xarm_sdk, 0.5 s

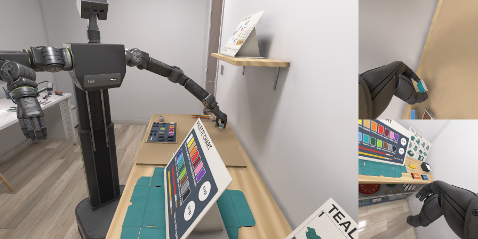R 462 -339 278, 0 0 -100, 100 2 0, 47, tips 13 9 104, 18 69 105, 3 69 105, -11 69 102, -23 71 92. L 426 663 38, -9 24 -97, -95 -32 1, 16, tips 12 -18 105, 12 -57 106, 6 -37 57, -8 -33 51, -17 -33 46. Base. Camera 1198 -380 563, -71 61 -36, 64 77 3
right.set_servo_cartesian([462.3, -339.2, 278.2, -179.9, 0.0, 91.0])
right.set_gripper_position(491)
right.move_thumb(12.6, 9.4, 104.5)
right.move_index(17.7, 68.7, 105.2)
right.move_middle(3.5, 68.6, 105.2)
right.move_ring(-10.5, 68.9, 102.1)
right.move_little(-23.1, 70.8, 91.5)
left.set_servo_cartesian([426.3, 663.2, 37.8, 179.4, 14.6, -71.6])
left.set_gripper_position(167)
left.move_thumb(12.5, -18.4, 104.6)
left.move_index(12.3, -56.8, 105.9)
left.move_middle(5.8, -36.8, 56.7)
left.move_ring(-8.1, -33.4, 51.0)
left.move_little(-17.4, -33.3, 46.2)
base.move(0.0, 0.0, 0.0)

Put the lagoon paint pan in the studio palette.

right.set_servo_cartesian([462.6, -339.1, 278.1, -179.8, 0.0, 91.0])
right.set_gripper_position(490)
right.move_thumb(12.5, 9.7, 104.5)
right.move_middle(3.5, 68.7, 105.2)
right.move_ring(-10.5, 69.4, 101.7)
right.move_little(-22.7, 70.3, 91.4)
left.set_servo_cartesian([409.5, 647.1, 60.1, 180.2, 14.4, -111.3])
left.set_gripper_position(3)
left.move_thumb(13.7, -32.7, 101.0)
left.move_index(14.3, -42.1, 101.5)
left.move_middle(5.8, -37.9, 53.3)
left.move_ring(-8.1, -34.5, 48.7)
left.move_little(-17.7, -34.4, 43.2)
base.move(0.2, -0.1, 0.0)
